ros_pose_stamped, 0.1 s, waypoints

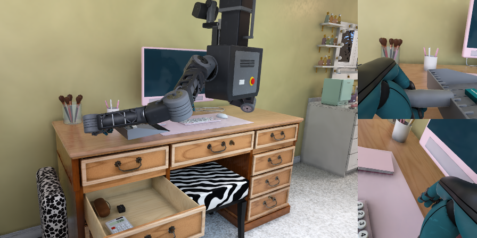R 439 -140 909, -4 13 -99, 86 51 3, 96, tips 15 -12 123, 21 106 124, 4 106 125, -13 107 122. L 309 560 907, 19 -72 -67, -92 10 -37, 0, tips 12 -40 121, 20 -45 124, 4 -47 122, -12 -43 119. Base. Camera -759 1232 1250, 66 -72 -22, -73 -68 3
right_pose: {position: {x: 0.4395, y: -0.1397, z: 0.9086}, orientation: {x: -0.493, y: -0.867, z: -0.045, w: 0.049}}
right_gripper: {position: 0.0960}
right_thumb: {thumb_x: 0.0149, thumb_y: -0.0120, thumb_z: 0.1231}
right_index: {index_x: 0.0211, index_y: 0.1056, index_z: 0.1242}
right_middle: {middle_x: 0.0040, middle_y: 0.1063, middle_z: 0.1253}
right_ring: {ring_x: -0.0125, ring_y: 0.1067, ring_z: 0.1216}
left_pose: {position: {x: 0.3088, y: 0.5599, z: 0.9073}, orientation: {x: 0.555, y: -0.726, z: 0.376, w: 0.156}}
left_gripper: {position: 0.0000}
left_thumb: {thumb_x: 0.0124, thumb_y: -0.0396, thumb_z: 0.1214}
left_index: {index_x: 0.0205, index_y: -0.0446, index_z: 0.1236}
left_middle: {middle_x: 0.0041, middle_y: -0.0470, middle_z: 0.1225}
left_ring: {ring_x: -0.0115, ring_y: -0.0432, ring_z: 0.1192}
base: {forward: 0.0000, left: 0.0000, turn_left: 0.000}

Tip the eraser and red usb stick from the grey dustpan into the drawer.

right_pose: {position: {x: 0.4406, y: -0.1393, z: 0.9084}, orientation: {x: -0.493, y: -0.867, z: -0.045, w: 0.048}}
left_pose: {position: {x: 0.2773, y: 0.5697, z: 0.9081}, orientation: {x: 0.586, y: -0.698, z: 0.384, w: 0.145}}
left_thumb: {thumb_x: 0.0221, thumb_y: -0.0645, thumb_z: 0.1104}
left_index: {index_x: 0.0181, index_y: -0.0274, index_z: 0.1136}
left_middle: {middle_x: 0.0046, middle_y: -0.0427, middle_z: 0.1203}
left_ring: {ring_x: -0.0116, ring_y: -0.0429, ring_z: 0.1193}
base: {forward: 0.0000, left: -0.0001, turn_left: -0.001}
